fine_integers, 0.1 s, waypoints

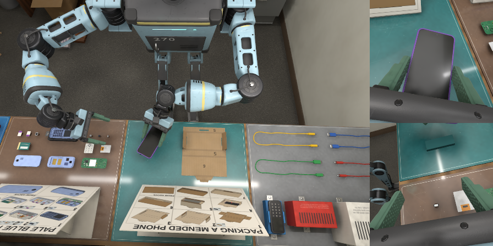R 511 -297 82, 2 71 -70, 100 -2 1, 96. L 544 -92 77, 62 -32 -71, -45 -89 0, 69. Base. Camera 816 50 932, -38 -1 -93, -1 100 0
51094,-29732,8237,-17766,-17494,-7542,9592,54398,-9213,7678,26746,-6409,10968,6930,0,0,0

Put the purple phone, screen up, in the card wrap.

51082,-29721,8295,-17869,-17432,-7577,9556,54102,-5818,8478,25729,-8348,10547,5514,13,44,2
